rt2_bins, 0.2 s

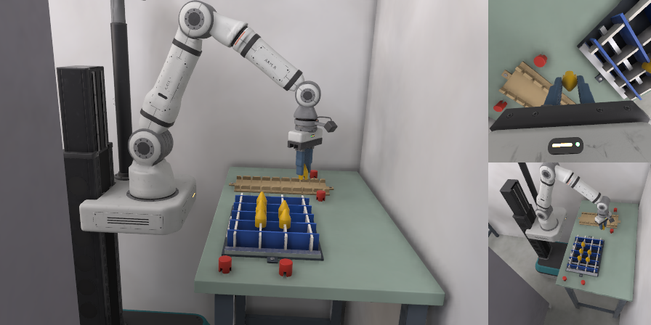R 533 -52 110, 1 0 -100, -63 -78 -1, 27. Camera 423 -1237 458, -6 96 -27, 100 6 2

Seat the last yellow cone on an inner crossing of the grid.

0 111 88 128 129 127 122 254
